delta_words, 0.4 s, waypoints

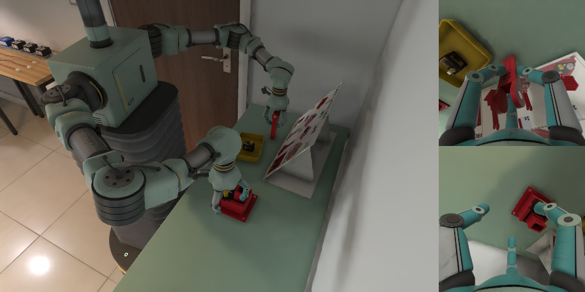R -2 710 514, 1 100 1, 46 -2 89, 86, tips 0 -51 147, 44 26 147, -44 26 147. L 223 771 960, 0 100 0, 45 0 89, 25, tips 0 20 147, 17 -10 147, -19 -11 146. Base. Camera 860, -2 69 73, 100 3 0

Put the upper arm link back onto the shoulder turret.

R left 57 up 16 near 75 tipleft 1 open 3t500499500i502501500m498501500 L right 0 close 21t500495500i495503499m505503500 B500500500
